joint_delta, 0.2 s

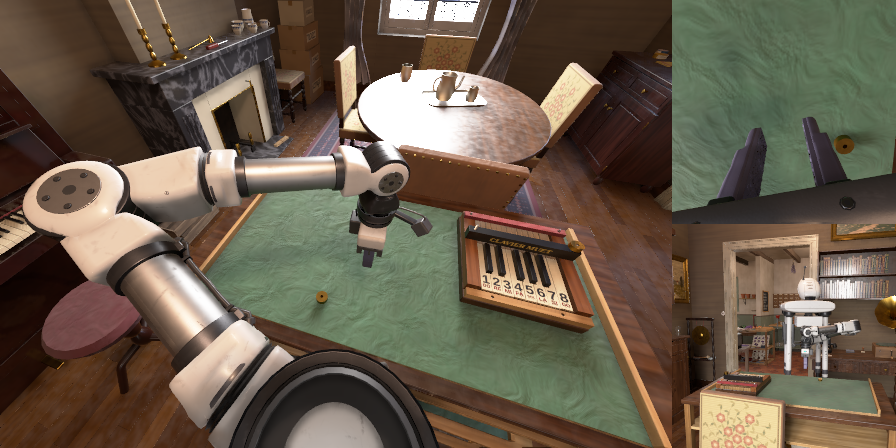R joints -57 107 80 134 71 85 25, 563 -79 131, 1 0 -100, -97 24 -1, 34. Torso joints 622. Base. Head -1 47. Camera 249 -1 573, 68 -1 -74, -2 -100 0

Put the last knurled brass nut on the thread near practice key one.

R385490493519500507416500 T498 E501499
